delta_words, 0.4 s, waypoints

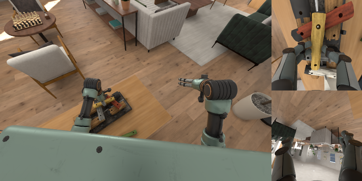R 333 468 333, 19 72 66, -98 16 11, 126, tips 0 -75 146, 12 74 147, -12 74 147. L -233 698 308, 0 100 0, 45 0 -89, 25, tips 0 21 145, 12 -21 147, -12 -21 147. Base. Camera 847, 0 86 50, 100 -1 0

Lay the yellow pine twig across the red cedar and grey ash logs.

R right 0m500500500 L right 23 up 37 near 26 tipaway 1 cw 10 open 24t500513500i500486500m500487500 B500500500
